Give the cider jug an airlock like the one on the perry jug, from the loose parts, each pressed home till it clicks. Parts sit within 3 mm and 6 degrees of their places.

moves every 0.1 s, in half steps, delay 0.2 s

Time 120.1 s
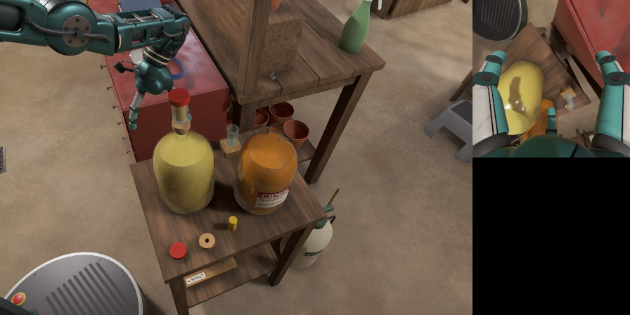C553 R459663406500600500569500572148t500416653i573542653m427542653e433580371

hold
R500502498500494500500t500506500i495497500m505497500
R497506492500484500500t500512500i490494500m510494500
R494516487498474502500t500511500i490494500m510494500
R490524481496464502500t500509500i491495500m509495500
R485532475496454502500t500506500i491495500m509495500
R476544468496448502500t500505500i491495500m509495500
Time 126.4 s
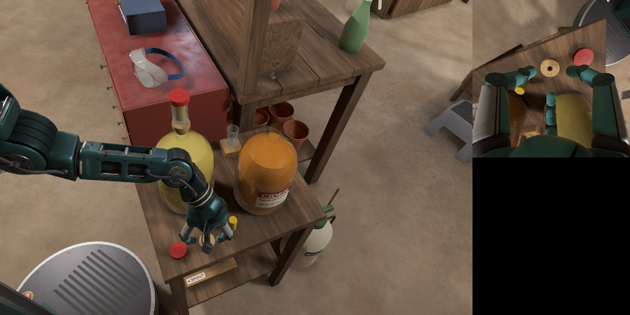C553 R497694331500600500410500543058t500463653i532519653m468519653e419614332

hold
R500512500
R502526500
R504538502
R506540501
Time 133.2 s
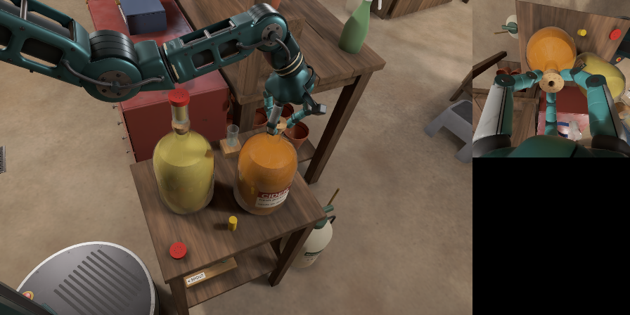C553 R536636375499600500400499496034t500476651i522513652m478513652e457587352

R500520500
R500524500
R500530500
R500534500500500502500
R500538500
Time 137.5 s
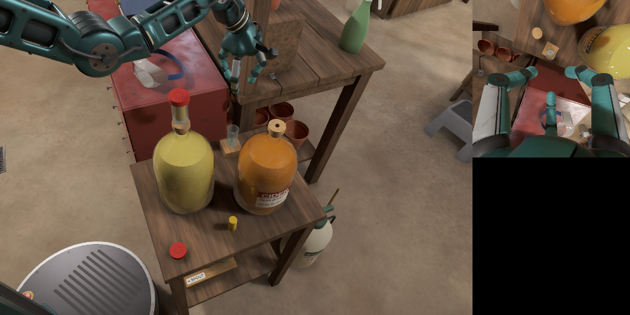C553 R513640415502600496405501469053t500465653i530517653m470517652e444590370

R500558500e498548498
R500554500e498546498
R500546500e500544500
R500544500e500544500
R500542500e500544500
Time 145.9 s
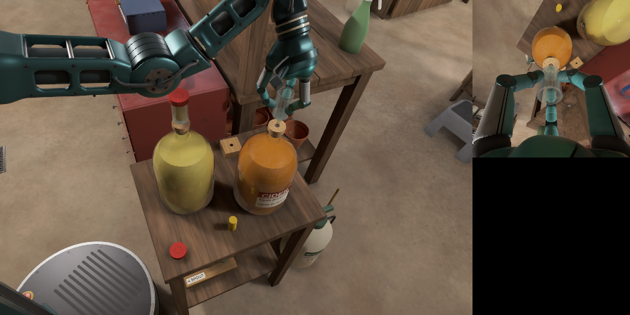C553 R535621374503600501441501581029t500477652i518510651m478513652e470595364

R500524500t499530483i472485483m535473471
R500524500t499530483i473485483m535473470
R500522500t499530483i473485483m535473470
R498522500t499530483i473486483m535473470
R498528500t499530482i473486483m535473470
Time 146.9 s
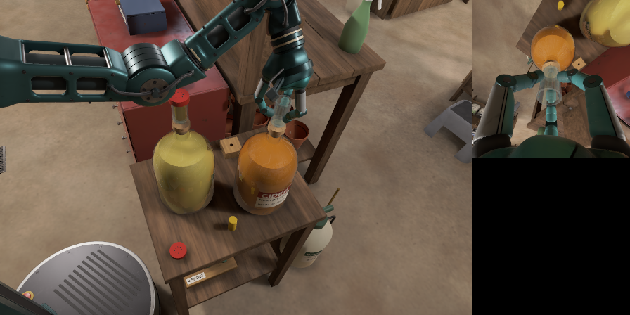C553 R535626374505600502441502581028t500477651i517510650m478513651e469599363

R500510502t500527485i471483480m535480477
R502504502t500522489i477487486m529483483
R500498502t500514494i485491492m519489491
R500498500t500505499i494497498m507496498
Rt500500499i499500500m500500499
Rt500500499i500500499m499500500
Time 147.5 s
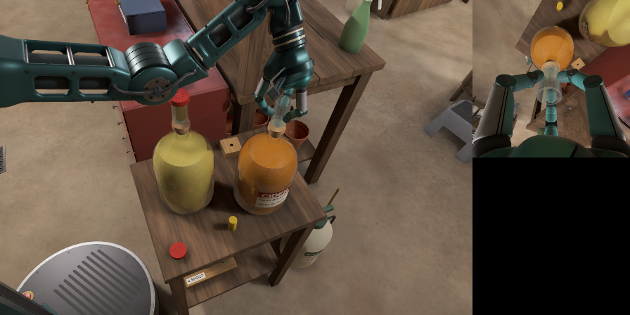C553 R535625374503600501441501581030t500476652i518510650m477513652e469599364

Rt500499499i501500499m499500499
Rt500499500i501501500m499501500
Rt500497500i502501500m498501500
Ri502501500m498501500
hold
Rt500499500i503502500m501500500
R500498500t500496500i506503501m499501500
R500486500t500494501i508504502m497502501
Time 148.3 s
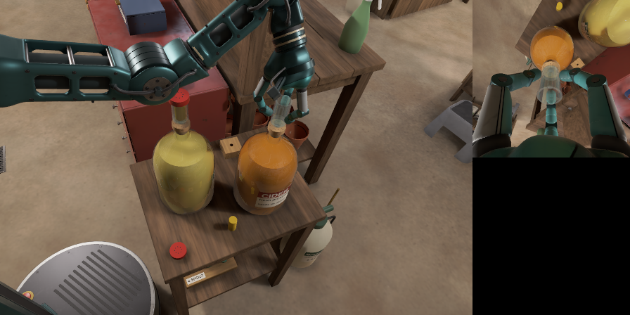C553 R535625374503600501441501581039t500472652i521512651m473515652e469598363

R500472500
R500454500i504502501m497502500
R500442496
R500438468500492500500
R503444435500484500500
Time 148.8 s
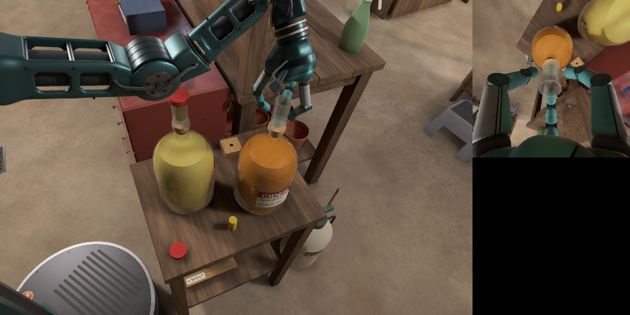C553 R535618374503600501441501581051t500466653i529517652m470517653e471593364

R500468407500476502500
R495494396502472502500
R485530403502468502500
R477558418500468502500t500503500i498499500m502499500
R469582441498470500500t500505500i496498500m504498500
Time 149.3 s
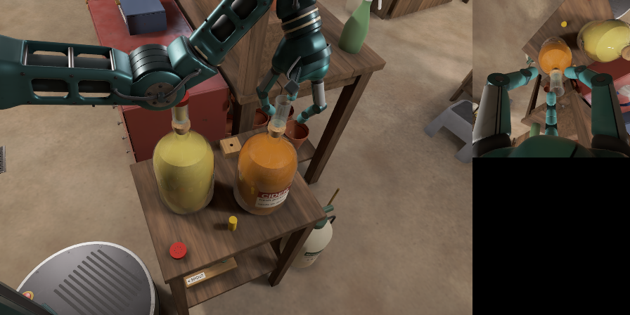C553 R534610355502600503428500569052t500466653i530517652m470518652e473600351

R467594459498472500500t500505500
R465602474498472500500t500504500i496498500m504498500
R466604484500474500500t500502499i497498499
R467606490500476500500t500508497i490494496m510494496
R467606494498478502500t500501500i499499500m501499500
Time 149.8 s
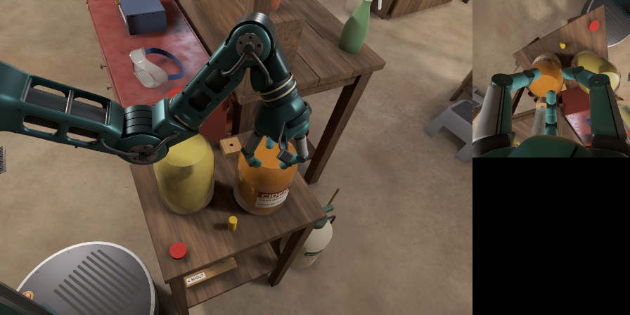C553 R526633342501600502412500547042t500472652i525515652m474515652e462624341

R470604497498478500500t500504499i495497498m505497498
R472606499500478500500t500496502i504502502m497502502
R472608501500478500500t500497501
R476608503498480500500
R481606508498480500500
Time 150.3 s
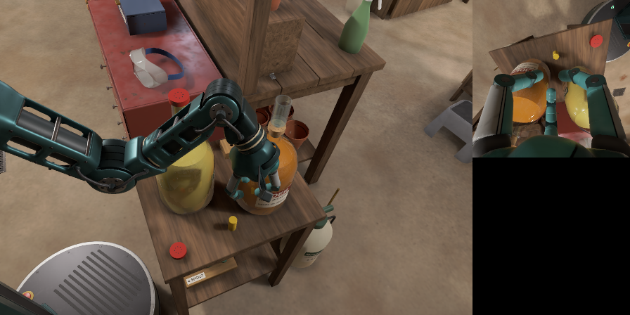C553 R518660341500600502404500528033t500474652i521512651m478513651e445641337

R485600512500482500500
R491586513500486500500
R497570512500490500500
R501550512500492500500
R501534508
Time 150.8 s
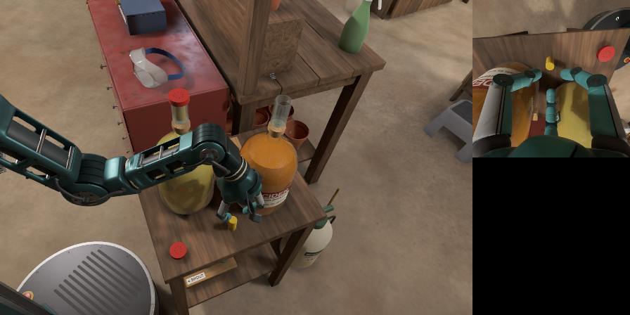C553 R514683343499600500401499514038t500472652i524514652m476514652e436647336

R500518504500498498500
hold
hold
hold
R500510500
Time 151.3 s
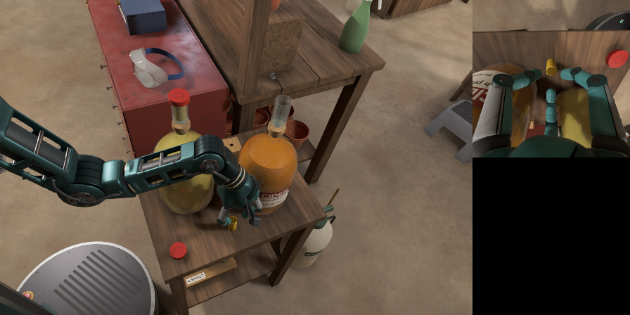C553 R515691345500600500401500510038t500472652i524514652m476514652e434648336

R500522500
R500532500
R502534500
R500532500
R500526500
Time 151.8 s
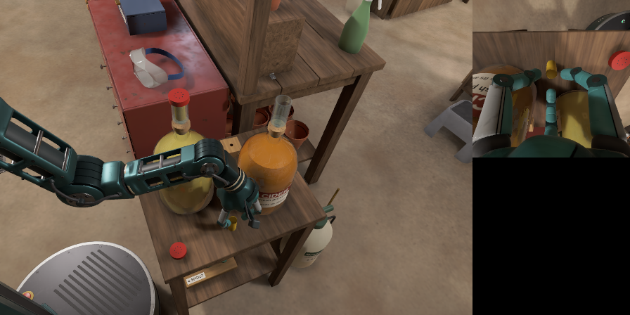C553 R515696345500600500401500510038t500472652i524514652m476514652e433649336

R500518500
R500512500
hold
hold
hold
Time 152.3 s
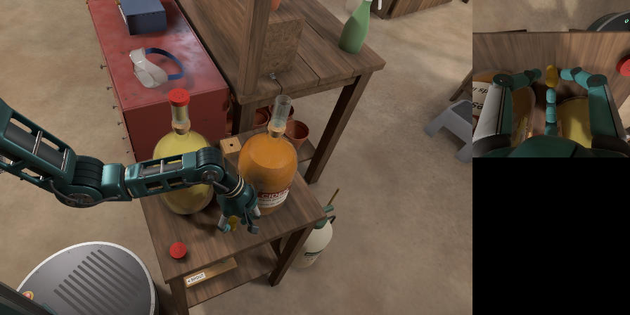C553 R515702345500600500401500510038t500472652i524514652m476514652e432649336

Rt500505500i496498500m505497500
Rt500511500i491495500m509495500
Rt500504499i495497498m505497498
Rt500514494i482490491m517490491
Rt500503500i498499500m503498500
Rt500500501i500500501m500500501
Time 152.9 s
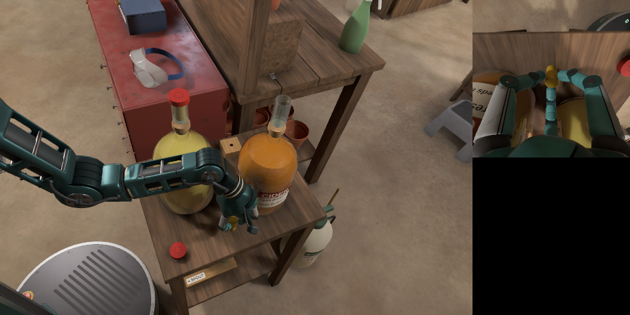C553 R515701345500600500401500510022t500480652i517510651m483510651e432649336

Rt500511494i486492492m514492492
Rt500523486i472484479m528484479
Rt500524485i471483477m529483477
Ri471483477m529483477
Rt500525485i470483476m530483476
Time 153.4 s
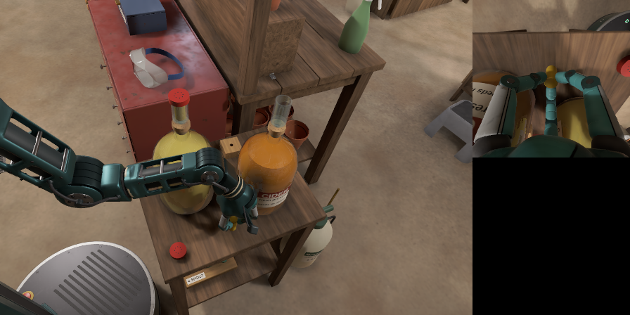C553 R515701345500600500401500510016t500483650i514508650m486508650e432649336

Ri469482476
hold
R500494500
R500482500
R500464498
R497446494
R499428490500502500500
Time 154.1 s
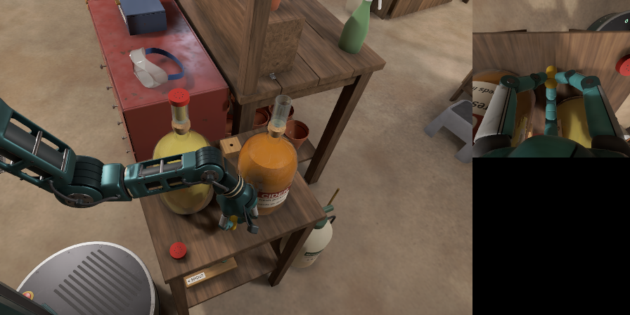C553 R515699345500600500401500510015t500483650i514508650m487508650e432649336

R503410490502504500500
R509398491502506502500
R513394494500508502500
R520390498500508502500
R522390502500510502500
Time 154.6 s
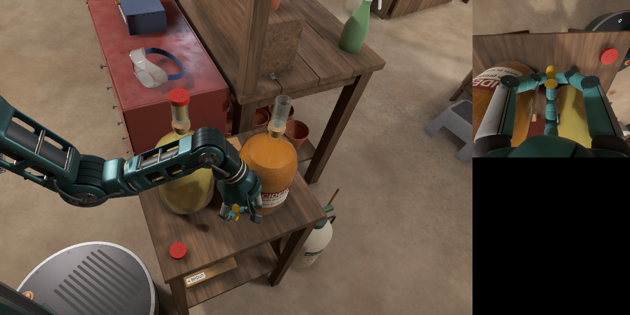C553 R516678343500600501401500513015t500483650i514508650m487508650e439645336

R524392501500510502500
R527394505500510502500
R529392507502512502500
R529394509502512502500
R529394511500512502500
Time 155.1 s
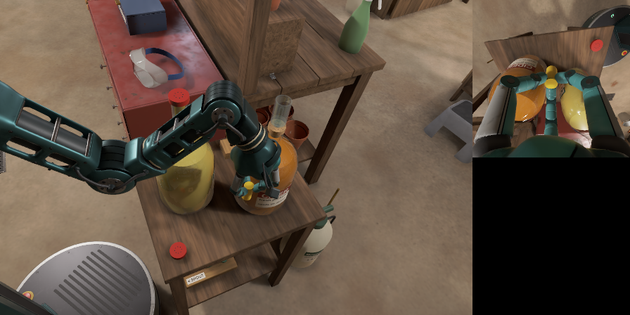C553 R521652343500600502402500521015t500483650i514508650m487508650e452635338

R528394513500512500500
R526394519500514500500
R527396527500516500500
R524400538498518498500
R522406552498518498500
